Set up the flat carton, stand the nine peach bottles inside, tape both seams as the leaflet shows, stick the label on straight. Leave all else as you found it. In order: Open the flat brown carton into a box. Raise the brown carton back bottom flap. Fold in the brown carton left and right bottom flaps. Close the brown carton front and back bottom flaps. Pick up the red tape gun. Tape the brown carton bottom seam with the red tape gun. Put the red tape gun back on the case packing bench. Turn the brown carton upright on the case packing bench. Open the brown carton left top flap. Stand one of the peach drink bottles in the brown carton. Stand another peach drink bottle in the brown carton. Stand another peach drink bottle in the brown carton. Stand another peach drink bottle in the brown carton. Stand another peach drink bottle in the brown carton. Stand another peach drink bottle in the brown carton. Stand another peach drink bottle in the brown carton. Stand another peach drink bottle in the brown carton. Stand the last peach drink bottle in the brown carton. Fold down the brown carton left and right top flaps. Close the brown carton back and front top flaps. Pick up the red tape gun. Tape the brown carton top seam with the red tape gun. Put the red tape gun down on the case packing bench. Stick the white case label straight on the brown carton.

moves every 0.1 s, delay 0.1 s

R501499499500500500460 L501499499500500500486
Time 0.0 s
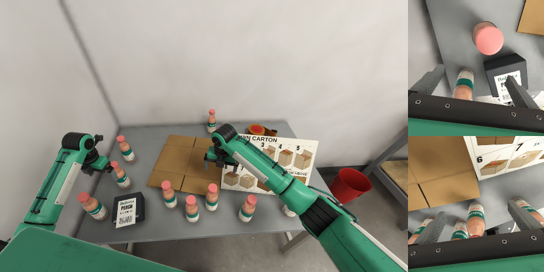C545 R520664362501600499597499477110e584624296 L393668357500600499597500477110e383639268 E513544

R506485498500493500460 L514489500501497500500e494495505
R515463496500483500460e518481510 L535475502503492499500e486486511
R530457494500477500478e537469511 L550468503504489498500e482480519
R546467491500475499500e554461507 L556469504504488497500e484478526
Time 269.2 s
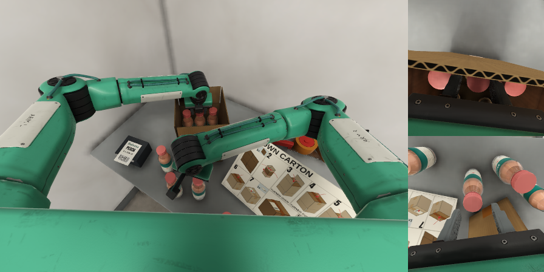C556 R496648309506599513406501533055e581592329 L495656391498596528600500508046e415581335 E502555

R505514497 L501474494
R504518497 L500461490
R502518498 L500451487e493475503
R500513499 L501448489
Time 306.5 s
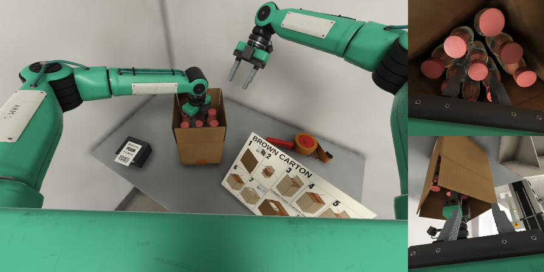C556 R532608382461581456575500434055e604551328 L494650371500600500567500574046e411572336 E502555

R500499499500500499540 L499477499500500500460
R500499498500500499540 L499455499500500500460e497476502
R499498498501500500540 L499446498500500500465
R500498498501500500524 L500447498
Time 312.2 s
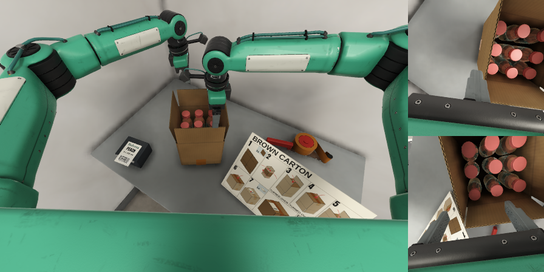C556 R511620355500600500494500600100e599550330 L484623403513599500505499400000e410562336 E502555

R499521499 L499532497
R500522499e496511502 L501518488
R501521499 L501505479
R501517498 L501501475
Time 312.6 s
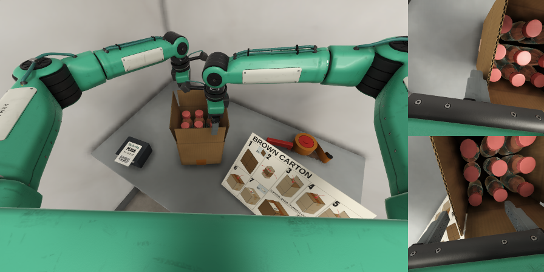C556 R511631355500600500494500600100e599557330 L485636399513599501505500400000e411570335 E502555

R500514498 L501505475
R500508500 L501509478
R500504501 L501513479
R500501508 L501516481
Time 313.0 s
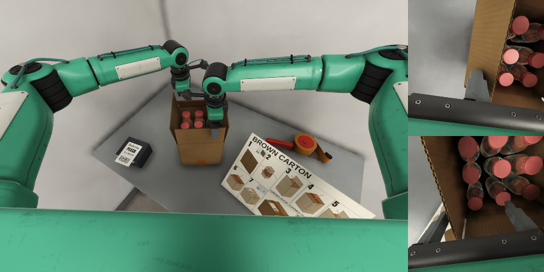C556 R511636355500600500494500600100e598560330 L485639391514599502505501400000e405571333 E502555

R499501517 L501519484499500500500
R499504521 L501520489
R499507520 L500519493
R499511519 L500517496
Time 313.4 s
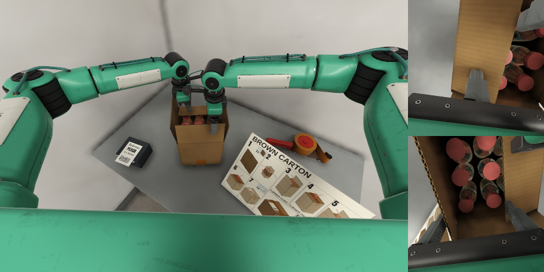C556 R511638363500600499494501600101e596562332 L486646385514599501505500400000e403575333 E502555

R500515518 L500513499
R500517514 L500508500
R500518510e493507502
R500518506 Le502499502
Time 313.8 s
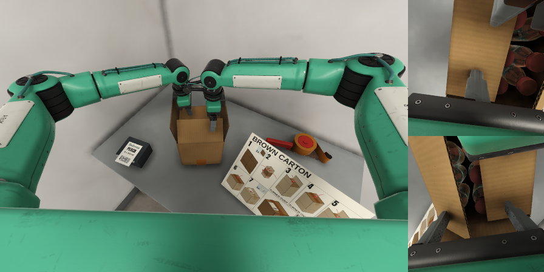C556 R510642369500600499495501600100e593565333 L486650385514599500505500400000e403578332 E502555

R500517504
R500515501
R501513499 L500497500
R501508498 L500478498500500498500
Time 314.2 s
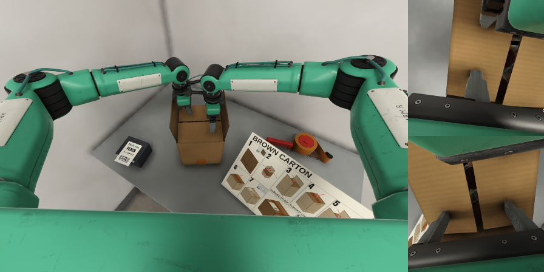C556 R510649371500600499495501600100e591567333 L486649384514599500505500400000e403576332 E502555

L499457495500500496500
L499447493501500495500e485478497
L498448492501500495500e485478496
L488454489500500496500e480482492
